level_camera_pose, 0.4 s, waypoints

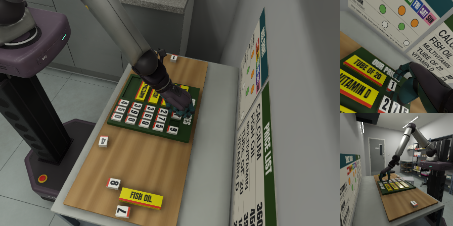R 72 627 490, 0 100 0, 97 0 -23, 38, tips 15 21 124, 24 73 125, 6 73 125, -10 41 59, -22 40 54. Base. Camera 682, 6 79 61, 100 -7 0
R518657373500600500597500477038t500500500i500500500m500500500r500500500l500500500 B500500500

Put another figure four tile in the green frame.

R499653364500600500579500439046t500495500i500504500m500504500r501498505l501499505
